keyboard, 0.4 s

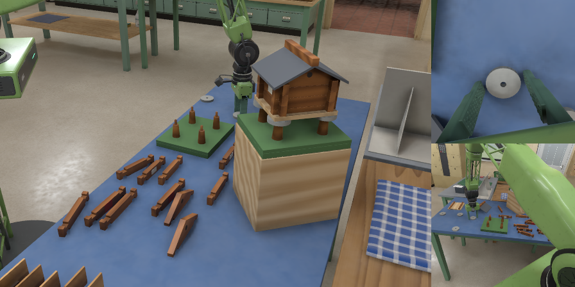R 102 671 1402, 0 100 0, -21 0 98, 64. Base. Camera 676, 1 49 87, 100 -2 0

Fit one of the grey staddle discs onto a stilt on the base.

> d1 x22
